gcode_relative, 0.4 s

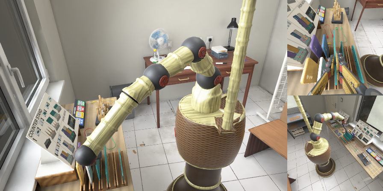R 636 246 85, 15 -69 -71, -97 -22 1, 4. Base. Camera 325 1002 871, 5 -86 -51, -100 -3 -6

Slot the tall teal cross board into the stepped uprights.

G91 G1 X15.1 Y-60.0 Z52.6 A0.2 B-0.2 C-1.1 S0.0
